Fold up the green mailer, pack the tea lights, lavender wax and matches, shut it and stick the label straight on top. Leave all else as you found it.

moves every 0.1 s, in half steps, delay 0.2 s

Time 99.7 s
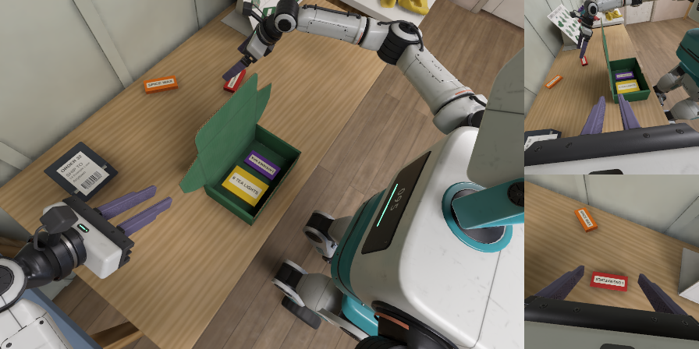C566 R487667425446582519533500595128e597612395 L458628293544564563582500443030e479604197

R500524500 L500502502500500500500
R500538500
R500550500
R500554500500502500500
R500552500
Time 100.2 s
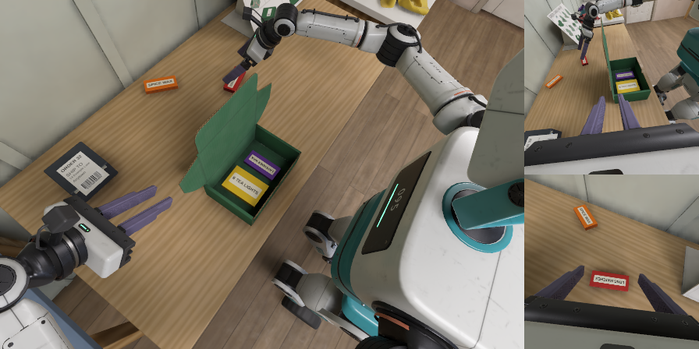C566 R487672425446582518533500595128e597614395 L458629293543564563582500443030e479604197

R500542500
R500530500
R500514500
hold
hold
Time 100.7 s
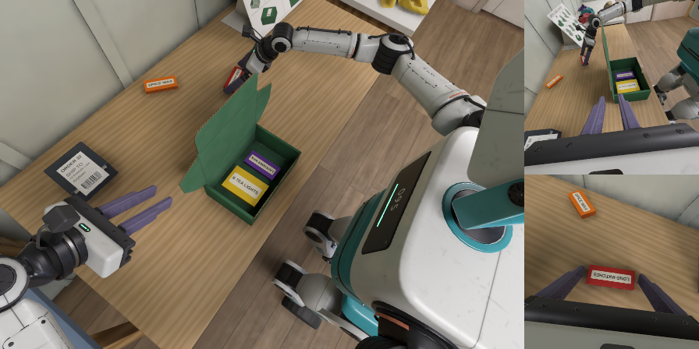C566 R487684425446582519533500594128e596619394 L458629293543564563582500443030e479604197

R500498500500500500473
hold
hold
hold
hold
hold
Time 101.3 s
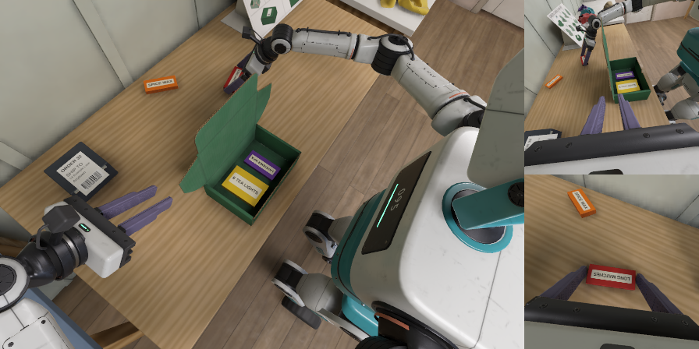C566 R487684425446582519533500594109e596620394 L458629293543564563582500443030e479604197

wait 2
R500482500e504486503
R500458500e505476505
R503430495e509470508
R505410487500500500500e514462509
R511396476e520456510
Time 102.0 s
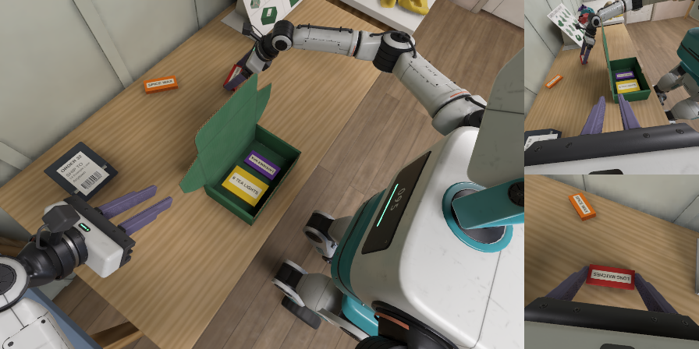C566 R488680425446582519533500594107e597617394 L458629293543564563582500443030e479604197

R516388462500502500500e518450510
R517384456
R519384455
R519384455498502500500
R519384455
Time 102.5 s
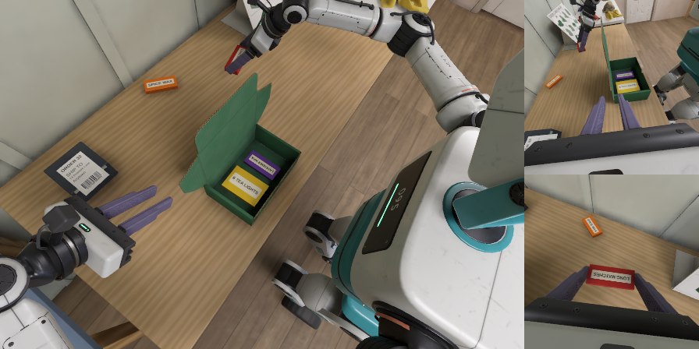C566 R491652417446582520535500594107e602605397 L458629293543564563582500443030e479604197

R519384455
R517384455500502498500e492442490
R518384453
R519390449
R521408439498502500500
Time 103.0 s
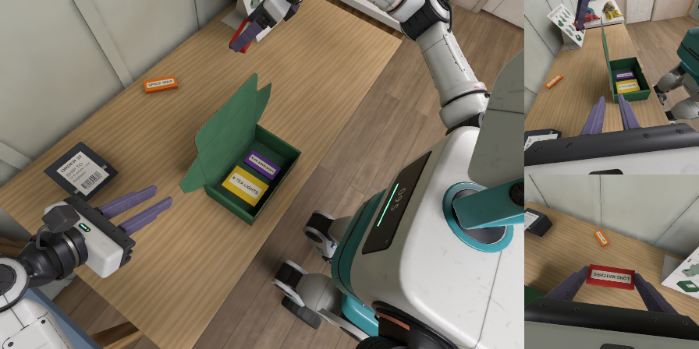C566 R496620405446582521536500593107e602592396 L458629293543564563582500443030e479604197

R521426429500506500500
R522448413500506500500
R523468398500506500500e487464483
R525486389500508500500e484464480
R526498381498510498500e474468476
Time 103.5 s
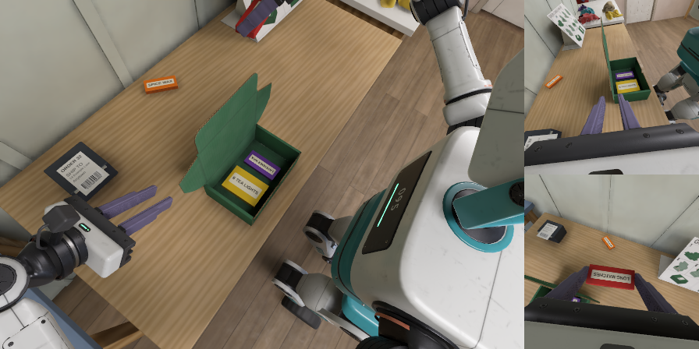C566 R502596386447582523540500592107e598580392 L458629293543564563582500443030e479604197

R525502376498510498500e465466471
R525502376498508500500e462460464
R526502379498508500500e470446455
R525508385498508500500e469446449
R518524400498508500500e463464452
